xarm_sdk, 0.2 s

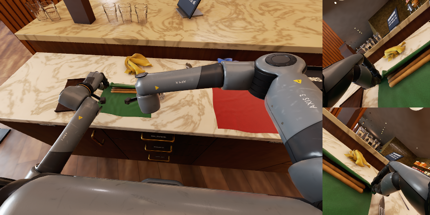R 571 90 44, 47 1 -88, 88 1 47, 0, tips 15 39 124, 24 51 125, 6 50 125, -13 48 120. L 566 329 44, 48 1 -87, -87 0 -48, 0, tips 15 -40 124, 24 -49 124, 6 -50 126, -13 -48 121. Base. Head 5 56. Camera 121 6 527, 56 5 -83, 8 -100 0
right.set_servo_cartesian([571.0, 90.4, 43.9, 151.8, 0.0, 90.8])
right.set_gripper_position(0)
right.move_thumb(15.2, 39.3, 124.2)
right.move_index(23.8, 50.6, 124.9)
right.move_middle(5.6, 50.1, 125.1)
right.move_ring(-12.6, 47.5, 120.5)
left.set_servo_cartesian([565.9, 329.1, 44.2, -151.0, 0.6, -89.5])
left.set_gripper_position(0)
left.move_thumb(15.0, -39.7, 123.6)
left.move_index(23.7, -49.2, 124.5)
left.move_middle(5.6, -50.0, 125.5)
left.move_ring(-12.6, -47.8, 121.3)
base.move(0.0, 0.0, 0.0)
head.move(4.7, 55.8)

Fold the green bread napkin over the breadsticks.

right.set_servo_cartesian([569.1, 90.4, 43.7, 151.9, 0.0, 90.8])
right.move_thumb(19.2, 64.0, 113.9)
right.move_index(22.9, 35.7, 118.3)
right.move_middle(5.6, 42.8, 121.5)
right.move_ring(-12.6, 47.9, 120.5)
left.set_servo_cartesian([564.0, 329.1, 43.0, -151.1, 0.6, -89.5])
left.move_thumb(19.4, -61.5, 114.2)
left.move_index(22.8, -37.1, 119.1)
left.move_middle(5.6, -40.9, 120.6)
left.move_ring(-13.1, -48.4, 121.1)
base.move(-0.2, 0.0, 0.0)
